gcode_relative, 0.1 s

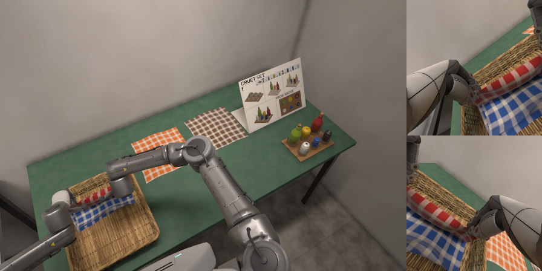R 694 117 101, 17 3 -99, 97 14 17, 0, tips 17 41 135, 26 53 135, 6 53 136, -12 51 131. L 664 316 101, 17 3 -99, -97 -15 -17, 0, tips 17 -44 134, 25 -57 135, 6 -59 136, -11 -52 131. Base. Camera 1 -39 1165, 59 -22 -78, -36 -93 -1

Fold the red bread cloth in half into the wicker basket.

T1 G91 G1 X-6.0 Y-0.2 Z-5.3 A0.1 B-0.6 C0.0 S0.0
T2 G91 G1 X-5.0 Y-0.4 Z-4.3 A0.1 B-0.6 C0.0 S0.0
